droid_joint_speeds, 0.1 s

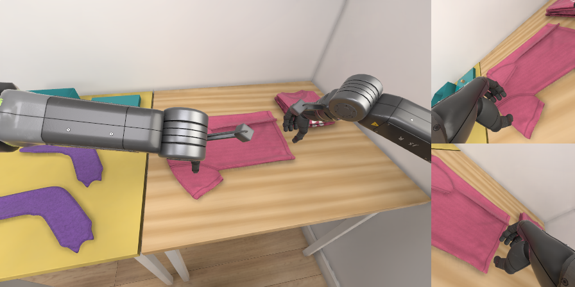R joints 81 70 -66 111 -118 69 -138, 534 -338 80, 0 0 -100, 100 0 0, 35, tips 15 22 124, 21 72 126, 4 72 125, -13 72 122, -28 75 109. L joints 113 15 -100 112 62 -84 101, 470 -29 89, 1 0 -100, -100 1 -1, 41, tips 15 -19 124, 21 -75 125, 4 -75 125, -13 -76 122, -28 -77 109. Torso joints 178. Base. Camera 164 -18 478, 67 -14 -73, -18 -98 3

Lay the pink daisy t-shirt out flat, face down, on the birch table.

[-0.07, 0.14, -0.01, 0.20, -0.03, -0.05, 0.10, 0.63, 0.000, 0.000, 0.000, 0.000, 0.000, 0.000, 0.000, 0.000, 0.000, 0.000, 0.000, 0.000, 0.000, 0.000, 0.000, -0.02, -0.06, 0.01, 0.18, -0.02, -0.13, 0.21, 0.57, 0.000, 0.000, 0.000, 0.000, 0.000, 0.000, 0.000, 0.000, 0.000, 0.000, 0.000, 0.000, 0.000, 0.000, 0.000, 0.000, 0.000, 0.000, 0.00]
